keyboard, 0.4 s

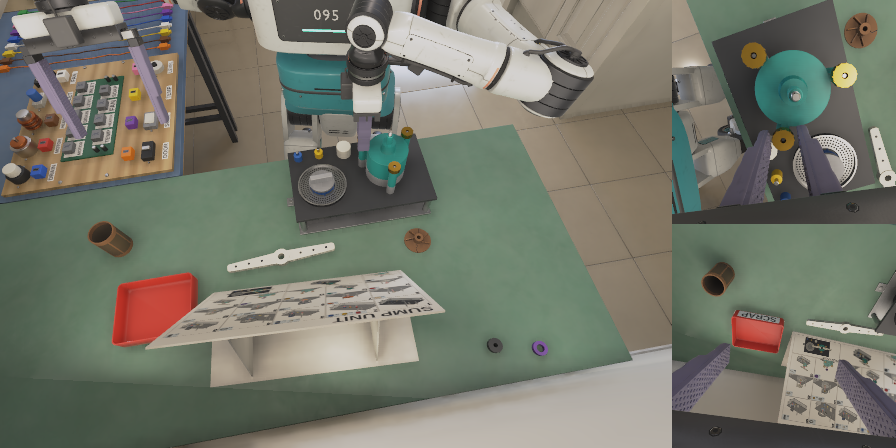R -377 448 419, 10 88 -47, 98 0 21, 128. L 38 600 502, 0 100 0, 0 0 -100, 32. Base. Camera 1572, -3 90 44, 100 3 0

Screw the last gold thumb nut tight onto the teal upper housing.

L> q28
